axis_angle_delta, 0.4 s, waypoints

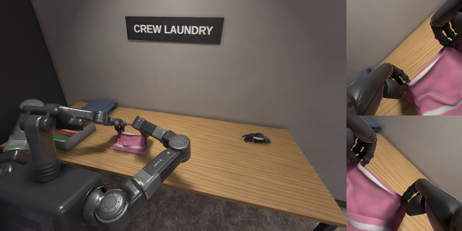R 637 -56 70, 13 2 -99, 97 19 13, 0, tips 14 45 122, 17 57 125, 4 57 125, -13 51 122, -28 53 109. L 628 123 69, 13 -1 -99, -98 12 -13, 0, tips 16 -47 122, 27 -56 125, 3 -56 125, -13 -50 122, -28 -51 109. Base. Camera -155 -466 733, 84 22 -50, 27 -96 2

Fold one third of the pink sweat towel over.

right position: -0.6 -0.2 0.7; rotation: 0.45 0.89 0.05 0.6; thumb: 0.5 2.5 -1.3; index: 0.3 -2.1 -0.9; middle: 0.1 -0.9 -0.3; ring: 0.0 0.1 0.0; little: 0.0 0.0 0.0
left position: -0.6 0.1 0.8; rotation: 0.36 0.67 -0.65 0.8; thumb: 0.3 -2.4 -1.4; index: -0.7 1.8 -0.8; middle: 0.1 1.1 -0.5; ring: 0.0 0.0 0.0; little: 0.0 -0.1 0.0
base: 0.0 0.0 0.0
